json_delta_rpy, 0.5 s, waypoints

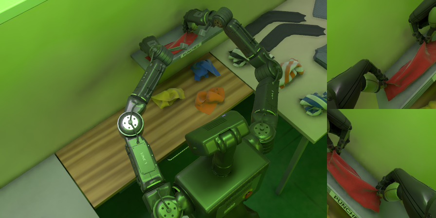R 634 -369 1173, 32 8 -94, 92 23 33, 0, tips 15 40 125, 24 51 125, 5 48 126, -10 43 56, -22 42 51. L 630 -171 1174, 33 -8 -94, -91 24 -34, 0, tips 15 -37 126, 26 -48 125, 8 -50 126, -10 -43 56, -22 -42 51. Base. Camera -325 439 2433, 46 -31 -83, -62 -79 -5

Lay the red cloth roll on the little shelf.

{"right": {"position": {"x": 12.5, "y": -2.9, "z": -13.3}, "rotation": {"roll": -1.4, "pitch": 4.6, "yaw": -0.2}, "thumb": {"thumb_x": 2.6, "thumb_y": 25.7, "thumb_z": -10.8}, "index": {"index_x": -3.2, "index_y": -10.1, "index_z": -3.9}, "middle": {"middle_x": -0.4, "middle_y": -12.1, "middle_z": -6.8}, "ring": {"ring_x": -0.1, "ring_y": 0.3, "ring_z": -0.1}, "little": {"little_x": 0.6, "little_y": -0.8, "little_z": 0.2}}, "left": {"position": {"x": 12.2, "y": 1.9, "z": -14.1}, "rotation": {"roll": 0.7, "pitch": 4.4, "yaw": 0.0}, "thumb": {"thumb_x": 2.3, "thumb_y": -28.1, "thumb_z": -11.0}, "index": {"index_x": -6.0, "index_y": 9.5, "index_z": -4.1}, "middle": {"middle_x": -3.3, "middle_y": 11.1, "middle_z": -6.3}, "ring": {"ring_x": -0.6, "ring_y": 0.4, "ring_z": 0.4}, "little": {"little_x": 0.7, "little_y": 0.8, "little_z": 0.7}}}
